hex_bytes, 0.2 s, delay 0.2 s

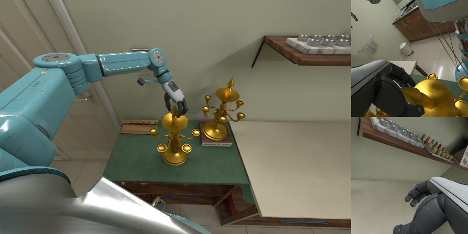R 486 198 172, -8 99 10, 76 0 65, 52, tips 15 13 124, 24 80 125, 6 80 125. L -3 400 419, -1 100 0, -80 -1 59, 40, tips 16 -19 125, 25 -74 126, 6 -74 125. Base. Camera 781, 0 72 69, 100 0 0

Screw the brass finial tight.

80080080080080080074A8008008008008008008008008007FC8098037F1808433918800800800800800800800800800800800800
